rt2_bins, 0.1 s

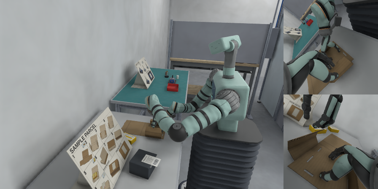R 420 40 15, 4 35 -94, 100 1 5, 49, tips 14 9 104, 18 69 106, 5 71 104. L 434 131 103, 0 22 -98, -1 98 22, 19, tips 13 -23 104, 18 -55 105, 3 -56 105. Base. Camera 263 1248 787, 21 -90 -38, -97 -23 2

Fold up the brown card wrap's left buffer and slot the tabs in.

0 128 128 128 128 128 128 104 128 128 128 128 128 128 128 128 128 127 136 127 113 127 127 193 128 128 128 128 128 128 129 128 128 128 128 128
